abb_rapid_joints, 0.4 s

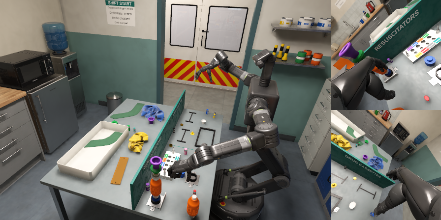R joints 100 38 -59 118 75 -110 71, 416 -130 392, 0 0 -100, 100 0 0, 96, tips 15 -12 123, 21 106 124, 4 106 125, -13 107 122, -28 104 102. L joints 36 103 -55 72 132 -45 -44, 346 695 178, 1 0 -100, -100 1 -1, 68, tips 15 -5 125, 24 -88 126, 6 -88 125, -10 -40 66, -21 -39 59. Torso joints 311. Base. Camera 171 1434 1009, 29 -81 -50, -94 -35 3
T_ROB_R: MoveAbsJ [99.9,38.0,-59.4,117.8,74.7,-110.2,71.0], vmax, fine, tool0;
T_ROB_R: g_MoveTo 96.0;
T_ROB_R: Set_thumb [14.9,-12.0,123.1];
T_ROB_R: Set_index [21.1,105.6,124.2];
T_ROB_R: Set_middle [3.9,106.3,125.3];
T_ROB_R: Set_ring [-12.5,106.7,121.6];
T_ROB_R: Set_little [-28.1,104.4,102.2];
T_ROB_L: MoveAbsJ [36.4,103.0,-55.0,71.7,132.3,-44.9,-43.9], vmax, fine, tool0;
T_ROB_L: g_MoveTo 67.8;
T_ROB_L: Set_thumb [14.8,-5.4,124.7];
T_ROB_L: Set_index [23.9,-88.0,125.6];
T_ROB_L: Set_middle [6.3,-88.4,125.5];
T_ROB_L: Set_ring [-10.0,-40.1,66.2];
T_ROB_L: Set_little [-21.1,-39.0,58.7];
Set_torso [310.7];
Set_base [0.0,0.0,0.0];

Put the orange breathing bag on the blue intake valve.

T_ROB_R: MoveAbsJ [99.9,38.1,-59.4,117.8,74.7,-110.2,71.0], vmax, fine, tool0;
T_ROB_L: MoveAbsJ [37.3,96.1,-45.8,52.9,126.6,-57.2,-47.6], vmax, fine, tool0;
T_ROB_L: g_MoveTo 67.9;
T_ROB_L: Set_thumb [14.9,-4.6,124.7];
T_ROB_L: Set_index [23.8,-88.2,125.6];
T_ROB_L: Set_middle [6.2,-88.6,125.5];
T_ROB_L: Set_ring [-10.3,-40.6,65.4];
T_ROB_L: Set_little [-20.7,-39.1,58.9];
Set_base [0.1,0.0,0.0];
